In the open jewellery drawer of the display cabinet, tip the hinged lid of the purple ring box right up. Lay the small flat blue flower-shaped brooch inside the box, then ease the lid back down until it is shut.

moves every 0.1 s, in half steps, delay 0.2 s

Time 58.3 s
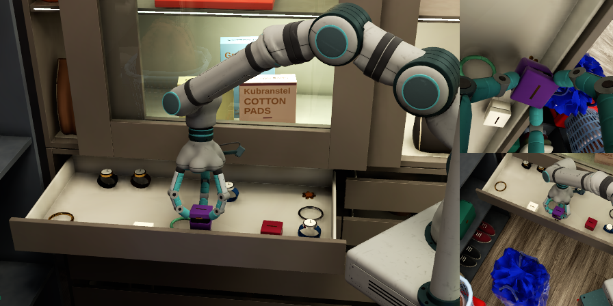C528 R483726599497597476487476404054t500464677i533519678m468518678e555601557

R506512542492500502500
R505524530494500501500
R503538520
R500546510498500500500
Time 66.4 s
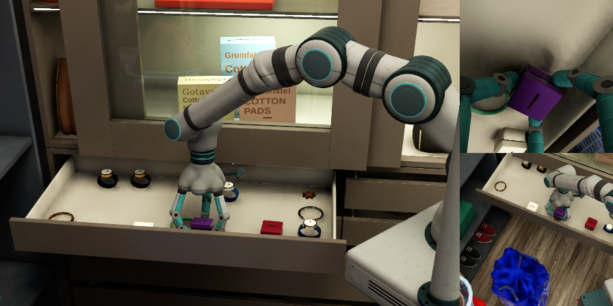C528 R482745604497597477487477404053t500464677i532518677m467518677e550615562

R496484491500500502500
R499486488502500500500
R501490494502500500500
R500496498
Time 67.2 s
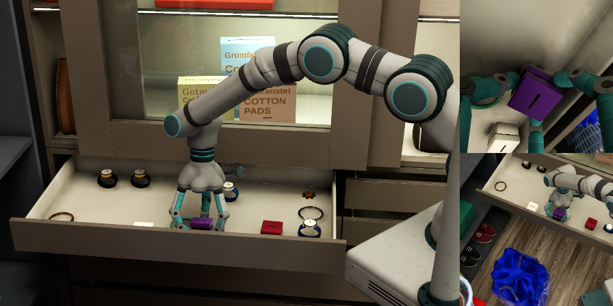C528 R482742601497597476487476404053t500464677i532518677m467518677e551613561

R498490492504500499500
R499492488504500499500
R499496488504500499500
R498498490506500499500
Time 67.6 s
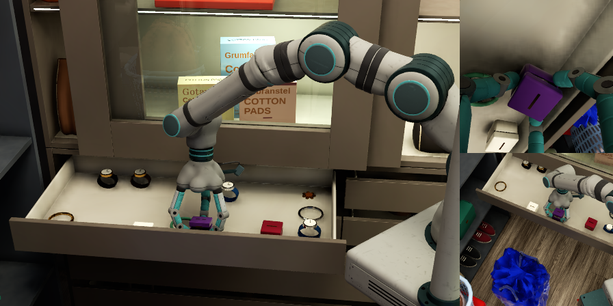C528 R482741600497597478487477404053t500464677i532518677m468518677e551611560

R500502492506500499500
R500502492
R501500494504500499500
R501502494
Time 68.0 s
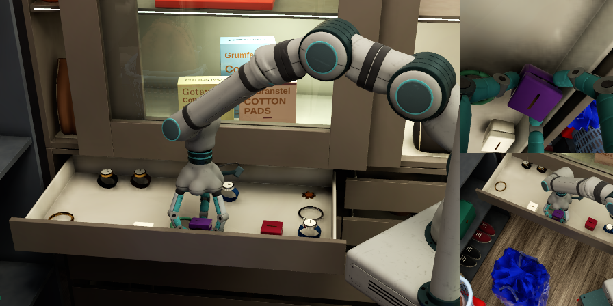C528 R482741599498598481487481403053t500464677i532518677m467518677e551609558

hold
hold
R500504498502500500500
R500504502
R503504512506498499500i463484479m536485480
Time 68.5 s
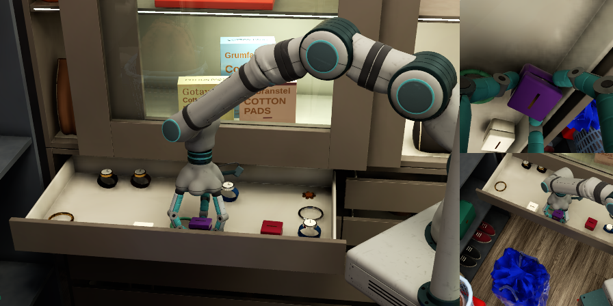C528 R482741599498598483486482402053t500464677i532517677m468518677e551609557

R507504521508500498500
R517500527506500501500
R532498531504500501500
R551498525
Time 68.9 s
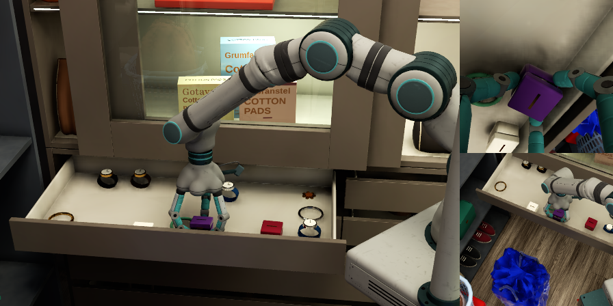C528 R483742602498599486487486402053t500464677i532518677m468518677e551609557

R565500515
R565506507
R556510503
R539516501
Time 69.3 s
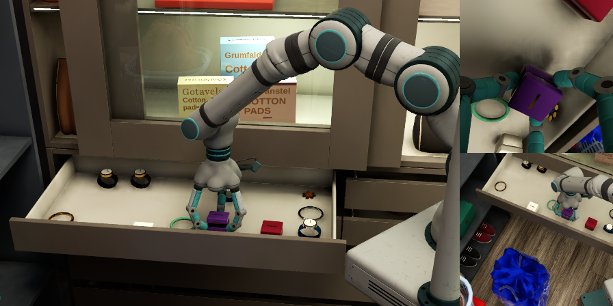C528 R495742606498599488487487402053t500464677i532518677m468518677e556604559

R521518501
R508516500
R502510500
hold
